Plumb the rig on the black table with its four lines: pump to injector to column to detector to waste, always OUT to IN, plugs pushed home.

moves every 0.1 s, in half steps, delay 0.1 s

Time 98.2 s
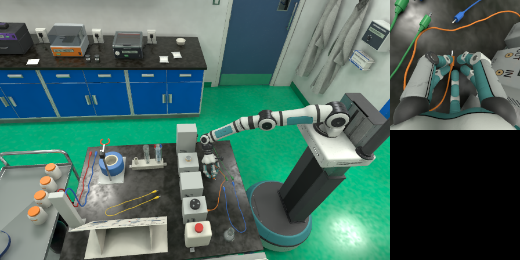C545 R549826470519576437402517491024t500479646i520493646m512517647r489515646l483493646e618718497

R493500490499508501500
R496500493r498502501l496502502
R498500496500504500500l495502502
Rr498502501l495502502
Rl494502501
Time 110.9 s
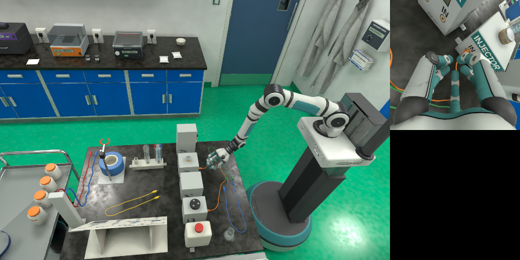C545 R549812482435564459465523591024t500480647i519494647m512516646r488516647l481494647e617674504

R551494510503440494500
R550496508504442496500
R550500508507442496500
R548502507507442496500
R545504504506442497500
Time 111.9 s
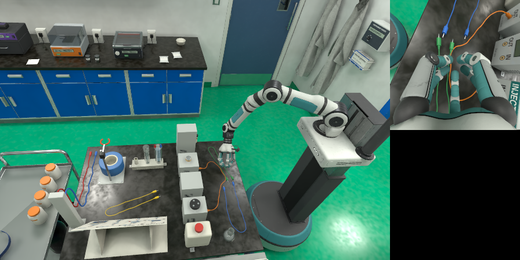C545 R575815484505573432403521515024t500480647i519494647m512517646r488516647l481494647e618681511

R521518492507450501500
R515516492504460501500
R512516490503476500500
R511516491
R507510493
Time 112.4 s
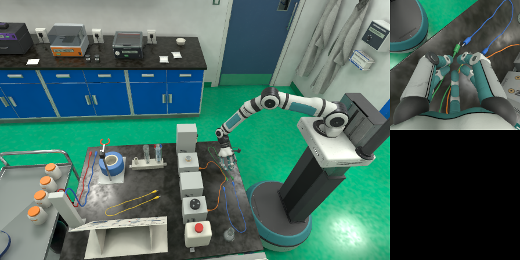C545 R580820482527576441404520481024t500480647i519494647m512517646r488516647l481494647e616687506

hold
hold
hold
R511498483
R519500465
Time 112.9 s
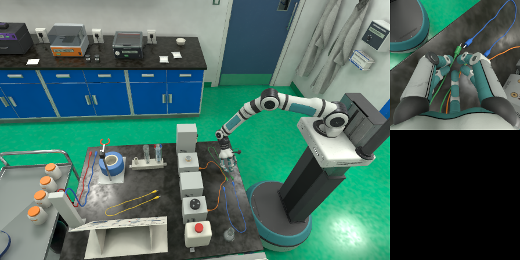C545 R581821480527575440404520482024t500480647i519494647m512517646r488516647l481494647e615687505

R523506458500498500500
R521512460
R517520473499498501500
R511522485
R504518496
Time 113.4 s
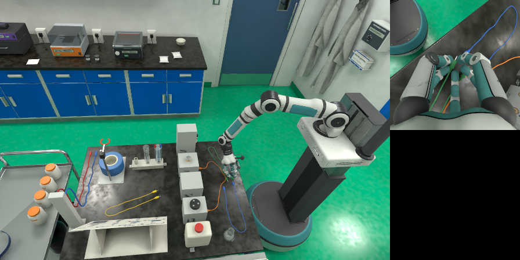C545 R585825472528575441404520480024t500480647i519494647m512517646r488516647l481494647e615687501

R501514499
hold
Rl496501501
Rr496502502l495501502
Rr495503503l494501502
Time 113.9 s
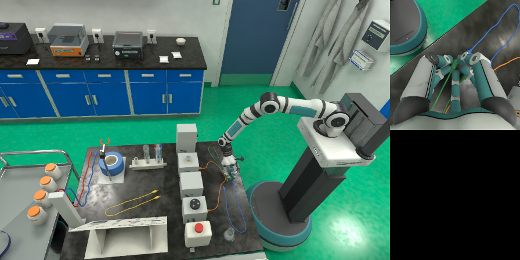C545 R585827471528575441404520480022t500480647i519494647m512517646r491515645l484493645e614689501

Rl493501503
R503504500t500504500i496501500m498497500r498500502l499502502
R503506500t500505500i495502500m497496500r500498502l501502502
R503508500t500505500i495502500
R504508498t500505500i495502500m497496500
Rt500503500i497501499l497502501
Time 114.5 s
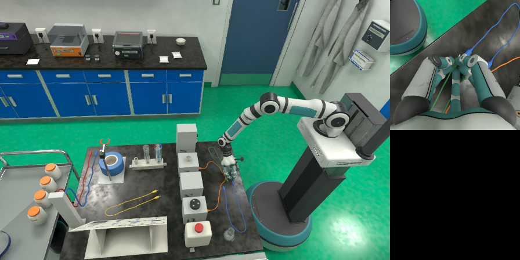C545 R585828472528576441404519480013t500485647i514495647m509513647r495512645l489493645e614690501

R504508498t500503498i495502497m497496497r499497499l501503499
hold
Rt500504498i496501498m497496497r499496499l502504499
Rl501504500
Rr499497500
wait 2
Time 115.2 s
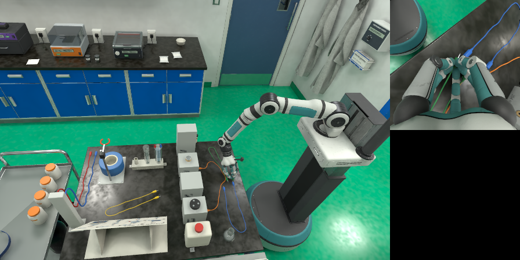C545 R585828472528575440404519480009t500487647i511496646m509510646r496510645l490493644e614691501

R506496500500502500500l500504500
R504486501500508503500
R500478508496520507500t500504498i496502498m496496498r500495498l503504498
R495470514493530513500
R491470524492540517500l504503498
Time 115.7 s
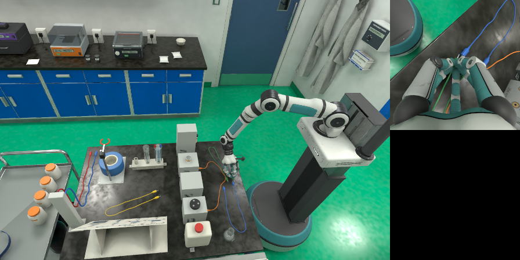C545 R584824473516575436401514493009t500488646i510497645m507510646r494511646l489495645e615684504

R484472532492546520500l504503498
R477476542496548521500
R472480548498548523500r502494497
R468484552498548523500
R464488556501550523500
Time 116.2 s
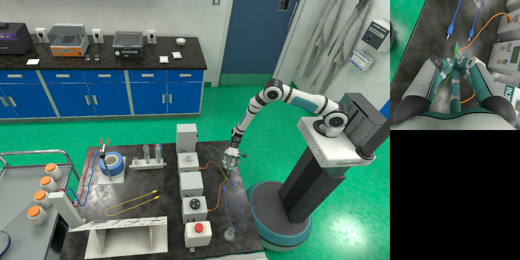C545 R576818484472572436407495535009t500488646i510497645m507510646r494511646l489495646e620675515

R460490561504550523500
R458494562505550521500
R455496562508550521500
R453498562511550521500
R451500561512550519500
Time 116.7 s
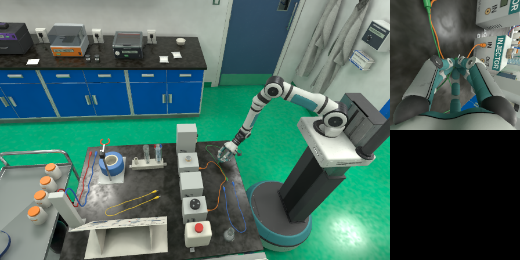C545 R563817502435566462435476572009t500488646i510497645m507510646r494511646l489495645e621676519

R450502560513550518500
R450502557515550516500
R449504551516550518500i496501498
R448504547518550516500
R449504540519550512500
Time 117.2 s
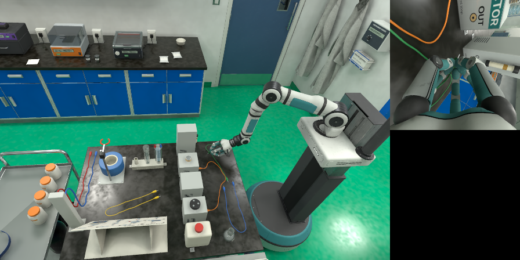C545 R549818519418557505476459588009t500488646i509497645m507509646r494511646l489495645e617682511

R450502533520550511500
R454504526520550511500
R461504516517540508500
R466504507513528504500
R472502501506516503500
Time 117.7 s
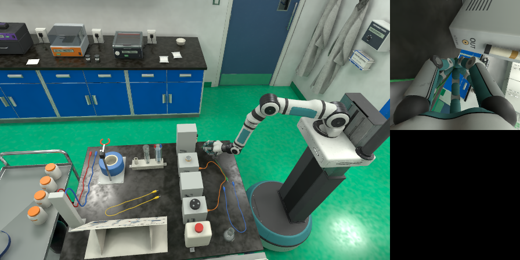C545 R538820527424548544512445582009t500488646i509497645m507509646r494511646l489495645e614692496

R480500498
R487498499
hold
hold
hold
R489496498501498496500
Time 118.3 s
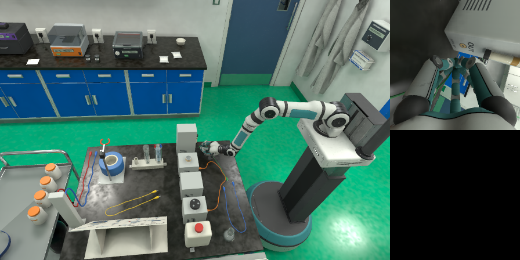C545 R535820526425547546515444582009t500488646i509497645m507509646r494511646l489495645e614693494

R476496497503498491500
R474496495501498493500
R481498496
R486496498500500497500
R490496499
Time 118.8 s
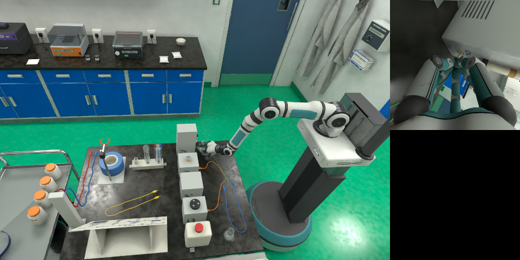C545 R530820526426550545511443581009t500488646i509497645m507509646r494511646l489495645e613694493

R490496499
R487498499
hold
Rr503494497l506503497
R490494499
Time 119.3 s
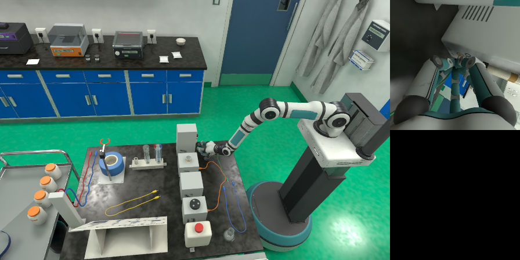C545 R529820526428551546511443581009t500488646i509497645m506509645r492512646l487495646e613694493

Rt500502499i498501499m499498499r503495498l504503498
hold
hold
R497494500i498501499
R504494501
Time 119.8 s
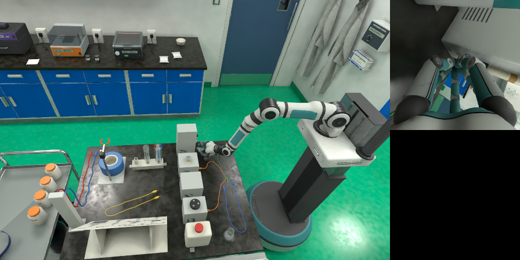C545 R529820525428551546511443581010t500488646i509497645m506510646r491512647l487495647e613694493

R507494501
R508494500
R507494501l504503498
R503494500
R499496499
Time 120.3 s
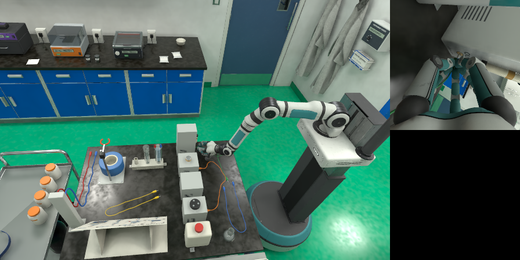C545 R530819525427551546511443581009t500488646i510497645m507510646r493512647l488495646e613693493

R496496499
R494498500
R493498499
R493498499
R492496500
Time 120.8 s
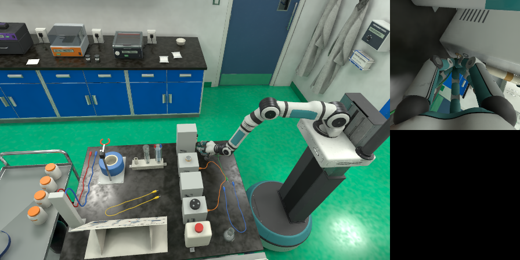C545 R528819525427551546511443581009t500488646i510497645m507510646r493512647l488495646e613693493

R492498500
hold
hold
hold
R491494497499492507500
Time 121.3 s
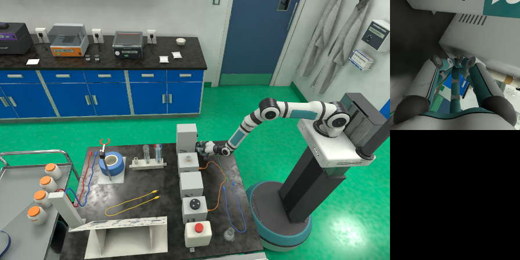C545 R527819525427551546511443581009t500488646i510497645m507510646r493512647l488495646e613694493

R484492493499486513500
R480492492498486514500
R477490492498486514500
R476490491t500502499
R476490491
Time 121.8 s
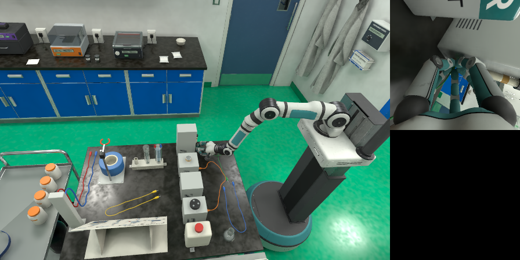C545 R526819524419545538508445583011t500488646i510497645m506510646r489514648l484495648e614696495

R477490492
R477490495
R483492501t500503498i499500499m501496498r505492495l506502497
R485492505t500505498i497500498m499493497r506490494l508502496
R495496509
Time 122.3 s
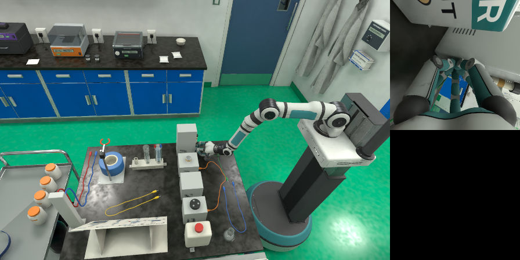C545 R524818522418544537508445583008t500489645i506499644m503510645r492512647l489497646e614696495

R505502513m499494497l507502496
R512504514i496501498
R516504512i495502497l507502496
Rt500500501i503499502m501501502r499500501l498500502
hold
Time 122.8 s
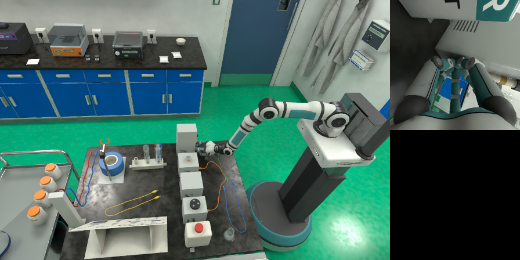C545 R526818524418544536507445583006t500489646i508497645m506509645r494509645l491496645e614696496

Rm500500501
hold
Rt500500499i501499500m500500499r498501501l497501500
R507502507t500496499i505498500m502503499r495505501l493500500
R513502507t500493499i508497500m504505499r492509501l488499500
R519500506m503505500r491510501l486499501
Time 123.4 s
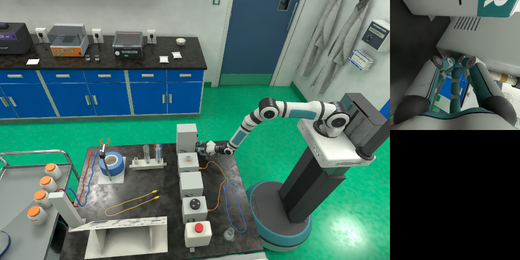C545 R527819524418544537507445583012t500485647i513496646m509512647r494511646l489494645e614696497

R521496504t500495500r494506500l491499501
R527494500t500498500r499501500l498499501
R533494500m501501500r501499500l502500500
R534494502
R533494503l502500500
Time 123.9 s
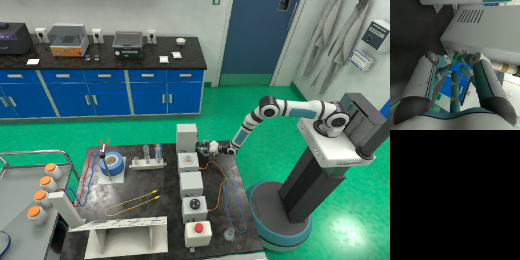C545 R533818525418544537507445583025t500480647i519494647m512516647r487517647l479494647e614692498

R520494502
hold
R503500500
hold
hold
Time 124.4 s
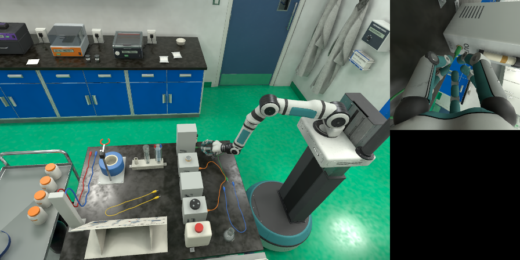C545 R537818525418544537508445583025t500480647i519494647m512516647r488517647l481494647e614692498

hold
R507496498
R513492495
R518490492497506500500
R521490487493514499500
R529490475487524496500
